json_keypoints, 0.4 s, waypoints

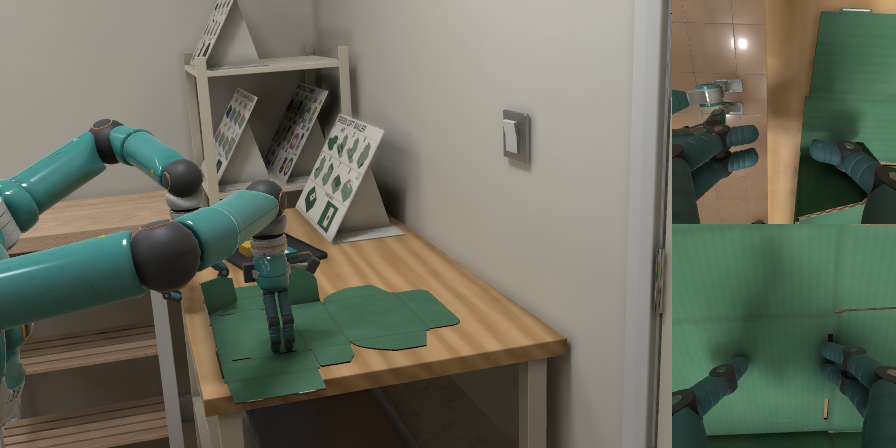R 575 -55 18, 1 -1 -100, 0 -100 1, 70, tips 0 -44 144, 12 43 145, -12 43 145. L 451 158 30, -2 -1 -100, 100 -2 -2, 44, tips 0 31 129, 12 -30 131, -12 -30 131. Base. Camera 390 -1341 539, 22 94 -25, 97 -24 -6
{"right": {"points": [573.3, -54.4, 137.7, 574.8, -10.2, 17.4, 574.6, -100.0, 17.9], "thumb": [0.0, -43.6, 144.0], "index": [11.5, 43.3, 144.9], "middle": [-11.5, 43.3, 145.0]}, "left": {"points": [453.0, 158.6, 150.4, 482.5, 157.2, 29.8, 418.9, 158.2, 31.0], "thumb": [0.0, 30.9, 129.4], "index": [11.5, -29.5, 130.8], "middle": [-11.5, -29.9, 130.5]}, "base": [0.0, 0.0, 0.000]}

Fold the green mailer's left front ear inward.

{"right": {"points": [573.4, -57.1, 122.3, 574.6, -12.2, 2.7, 574.5, -100.2, 2.0], "thumb": [0.0, -42.9, 144.4], "index": [11.5, 43.3, 144.8], "middle": [-11.5, 40.3, 147.0]}, "left": {"points": [472.6, 111.8, 158.0, 489.8, 110.7, 37.7, 451.4, 111.3, 38.3], "thumb": [0.0, 17.9, 129.4], "index": [11.5, -17.5, 130.8], "middle": [-11.5, -17.9, 130.5]}}
